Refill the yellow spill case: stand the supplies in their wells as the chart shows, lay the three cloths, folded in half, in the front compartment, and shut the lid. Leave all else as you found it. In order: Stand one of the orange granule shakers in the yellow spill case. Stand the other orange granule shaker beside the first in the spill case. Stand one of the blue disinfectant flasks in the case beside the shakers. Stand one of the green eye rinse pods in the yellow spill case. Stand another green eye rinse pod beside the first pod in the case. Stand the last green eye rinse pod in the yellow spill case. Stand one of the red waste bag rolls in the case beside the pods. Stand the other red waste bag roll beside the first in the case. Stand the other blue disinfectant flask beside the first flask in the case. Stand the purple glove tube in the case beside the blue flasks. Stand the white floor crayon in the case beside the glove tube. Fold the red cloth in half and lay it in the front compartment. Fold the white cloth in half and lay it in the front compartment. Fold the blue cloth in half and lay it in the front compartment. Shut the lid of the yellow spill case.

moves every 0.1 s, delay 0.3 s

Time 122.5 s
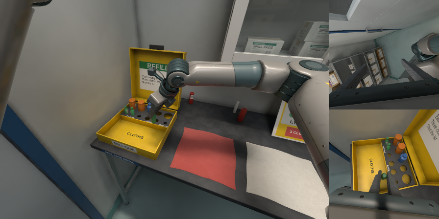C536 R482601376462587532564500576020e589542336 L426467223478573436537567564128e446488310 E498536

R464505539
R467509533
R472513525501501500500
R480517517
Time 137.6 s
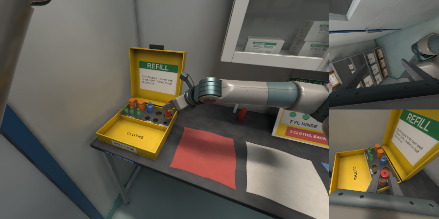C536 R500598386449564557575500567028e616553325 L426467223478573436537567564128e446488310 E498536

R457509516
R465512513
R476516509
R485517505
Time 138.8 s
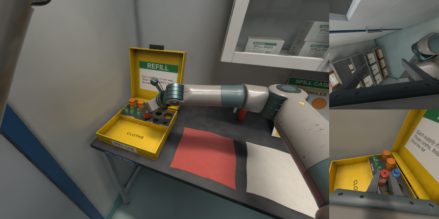C536 R474608395447564556572500569028e592561337 L426467223478573436537567564128e446488310 E498536

R500500499
R501501498
R501503498
R501503499
R500504499
R500504499
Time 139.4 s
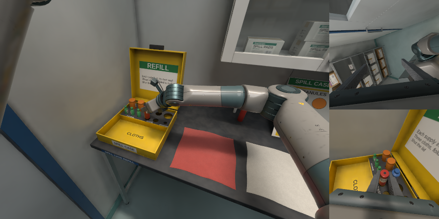C536 R474608395447564556572500569028e592561337 L426467223478573436537567564128e446488310 E498536

R500505499
R500505499
R500506499e500502500
R500506499
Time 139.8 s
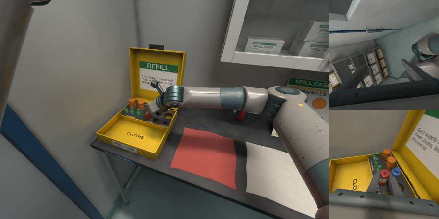C536 R474610395447564556572500569028e592562337 L426467223478573436537567564128e446488310 E498536

R500507499
R500507499
R500507499
R500507499
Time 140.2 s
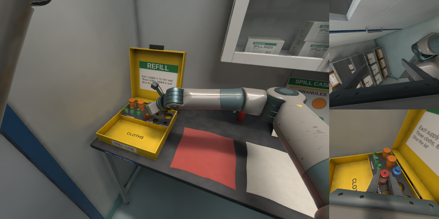C536 R474612395447564556572499569028e592563337 L426467223478573436537567564128e446488310 E498536

R500506499
R500506499
R500505499
R500504499
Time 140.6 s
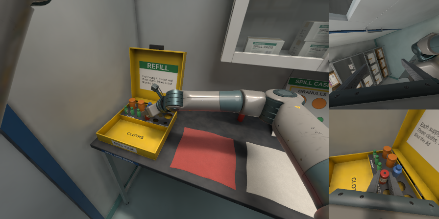C536 R474615395447564556572500569028e592565337 L426467223478573436537567564128e446488310 E498536

R500503499
R500503499
hold
R499502498
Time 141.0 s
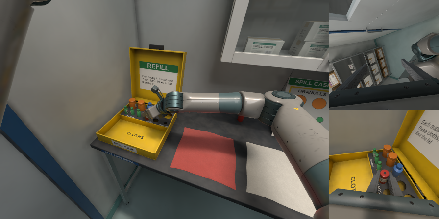C536 R474617395447564556572500569028e592566336 L426467223478573436537567564128e446488310 E498536

R500499499
hold
hold
hold
hold
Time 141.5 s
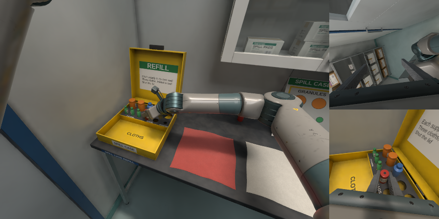C536 R474617395447564556572499569028e592567337 L426467223478573436537567564128e446488310 E498536

hold
R500499499500500500510
R500499499500500500508
hold
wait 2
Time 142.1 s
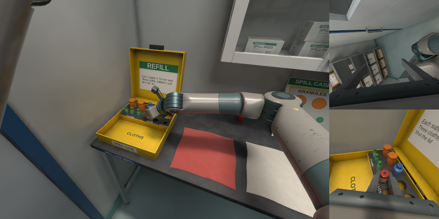C536 R474617395447564556572500569036e592567336 L426467223478573436537567564128e446488310 E498536

hold
R501495497
R502491495
R505484493
R508479492
R512475491
R517472490500501500504
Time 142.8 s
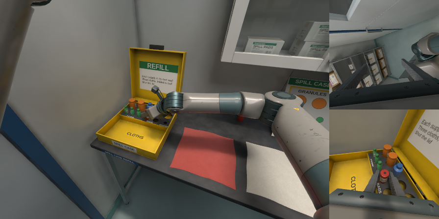C536 R474615395447564556572500569036e593566336 L426467223478573436537567564128e446488310 E498536

R526474489499502499500e523480491
R537478489499504499505e530482488
R547482490498505499500e536482484
R554486491498506499504
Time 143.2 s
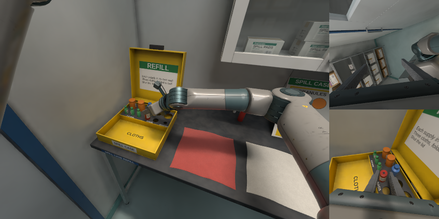C536 R478608392447564556573500569040e598561335 L426467223478573436537567564128e446488310 E498536

R558488493498507499500
R559490492498508499500
R559492492498509498500e541492475
R559495491498511498500e538494475
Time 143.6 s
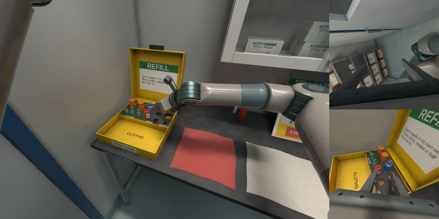C536 R493603389451565558576500565049e610556329 L426467223478573436537567564128e446488310 E498536

R559499491499513499500e537498474
R560503491499515499503e535503474
R560505491499516499500e533505474
R561506491499516499500e531504473
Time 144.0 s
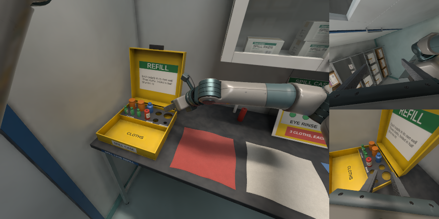C536 R511600387458567561582500557049e623554321 L426467223478573436537567564128e446488310 E498536

R561506490499516499500e532503471
R561506490499517499500e531504471
R561506489499517500500e528503470
R561506489499517500500
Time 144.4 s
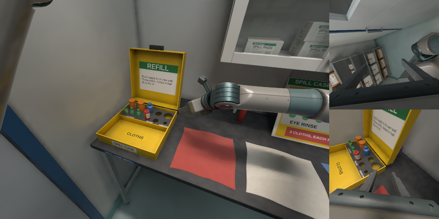C536 R530603384469568567591500542052e633556312 L426467223478573436537567564128e446489311 E498536

R561507489499517499500
R560506489499517499500
R560506490499517499500e523504470
R561506491499517499500e522502469
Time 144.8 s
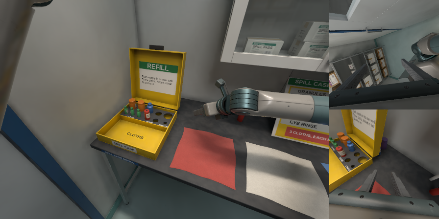C536 R550604381481568571597501525052e642557302 L426467223478573436537567564128e446488310 E498536

R560508495499517499500e519502472
R560510500499517499500e516504475
R558511507500516500500e512505479
R558511512500516500500
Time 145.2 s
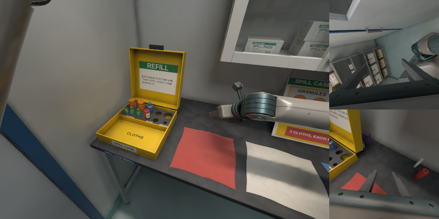C536 R569607379495569572600500507052e649558292 L426467223478573436537567564128e446488311 E498536

R558512515500516500500
R556512517500515499500
R551512522500514499500
R544512526500512500500
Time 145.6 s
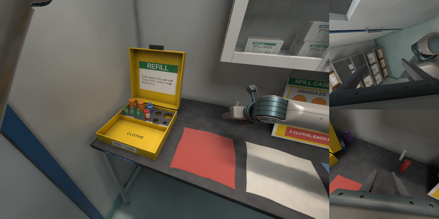C536 R587611381507570571599500490052e653560285 L426467223478573436537567564128e445488311 E498536

R535510531500509500500
R527509532e493503512
R519507531501503499500e493500513
R513506528
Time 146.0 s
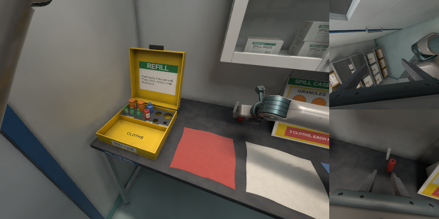C536 R602614387517570570597500477052e654561284 L426467223478573436537567564128e445488311 E498536

R509504522
R506502517500501500500
R503501510
hold
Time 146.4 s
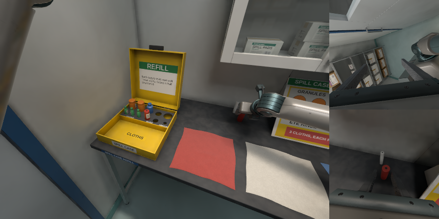C536 R610618398520570569596500472052e652562288 L426468223478573436537567564128e445489311 E498536

hold
hold
hold
R500498499500500500496
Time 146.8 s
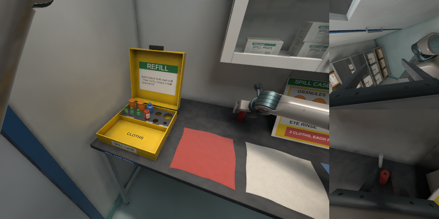C536 R611619401521570568596500471052e651563290 L426468223478573436537567564128e445489311 E498536

hold
R500498499500500500496
hold
R500498499501500500496
hold
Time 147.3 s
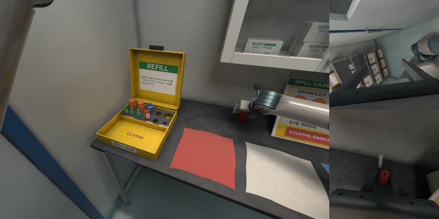C536 R611619401521570568596500471044e651563290 L426468223478573436537567564128e445489311 E498536

R499499498500500500496
hold
R499499499500500499496
hold
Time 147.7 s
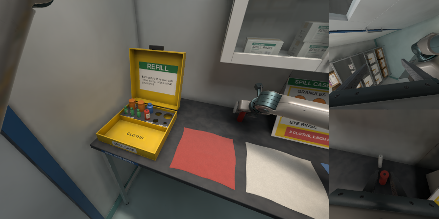C536 R611619401521570569596500471036e651563289 L426468223478573436537567564128e445489311 E498536

R499498499500500500496
R499498499500500500500
R499498499500500500496
hold
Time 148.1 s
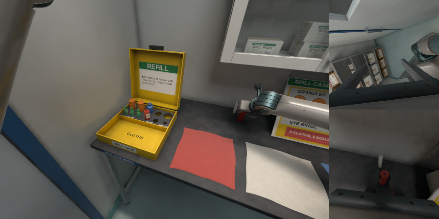C536 R611619401521570569596500471028e651563290 L426468223478573436537567564128e445489311 E498536

hold
R498495497
R496492495500499500500
R493487492500498500500
R489484489500497500500
R482483485500495500500
